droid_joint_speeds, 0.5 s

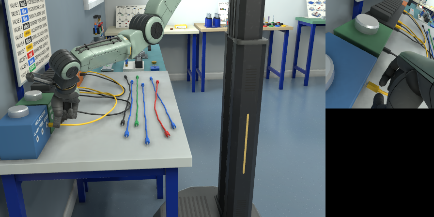R joints -45 40 46 -29 -100 137, 588 348 896, 20 12 -97, 2 -99 -12, 9, tips 22 36 129, 23 76 131, 8 52 88, -14 48 79. Torso joints 768. Base. Camera 275 1443 1357, -3 -94 -35, -100 4 -1

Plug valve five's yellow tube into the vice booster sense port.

[-0.01, -0.01, 0.03, 0.00, -0.01, 0.00, 0.97, 0.000, 0.008, 0.000, 0.002, -0.009, 0.000, 0.000, 0.000, 0.002, 0.000, 0.000, 0.000, 0.000, 0.000, 0.000, 0.000]
